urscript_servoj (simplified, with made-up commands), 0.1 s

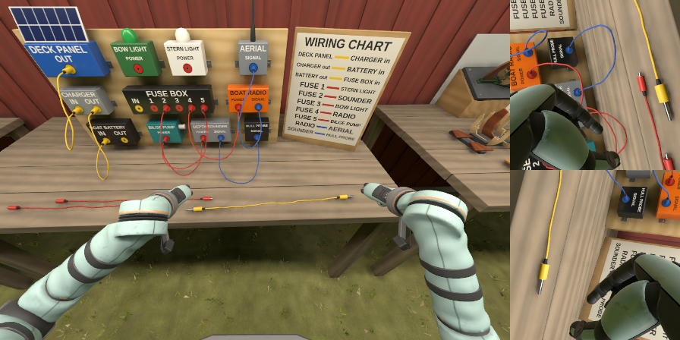R joints 14 29 9 131 50 -98 -12, 483 -348 136, 45 -54 -71, 76 64 0, 14, tips 13 21 105, 13 57 105, 6 37 62. L joints 29 41 -26 136 43 -114 33, 473 227 137, 43 55 -71, -79 61 0, 14, tips 12 -21 104, 12 -57 106, 5 -37 63. Torso joints 233. Base. Head 0 36. Camera 153 2 561, 72 0 -70, 0 -100 0
right: servoj([0.2404, 0.5067, 0.1577, 2.2819, 0.8692, -1.7085, -0.2055])
right: rq_move(211)
right: set_thumb([0.013, 0.021, 0.105])
right: set_index([0.013, 0.057, 0.105])
right: set_middle([0.006, 0.037, 0.062])
left: servoj([0.5133, 0.7200, -0.4624, 2.3651, 0.7587, -1.9826, 0.5683])
left: rq_move(211)
left: set_thumb([0.012, -0.021, 0.104])
left: set_index([0.012, -0.057, 0.106])
left: set_middle([0.005, -0.037, 0.063])
set_torso([0.233])
set_base([0.000, 0.000, 0.0000])
set_head([-0.0025, 0.6307])

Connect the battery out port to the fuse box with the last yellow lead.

right: servoj([0.2716, 0.4405, 0.0859, 2.2142, 0.6744, -1.6757, -0.1507])
right: rq_move(210)
left: servoj([0.5368, 0.5964, -0.5181, 2.2665, 0.6462, -2.1064, 0.6754])
left: set_thumb([0.013, -0.021, 0.104])
left: set_index([0.012, -0.058, 0.106])
set_base([0.000, 0.000, 0.0001])
set_head([-0.0046, 0.6284])
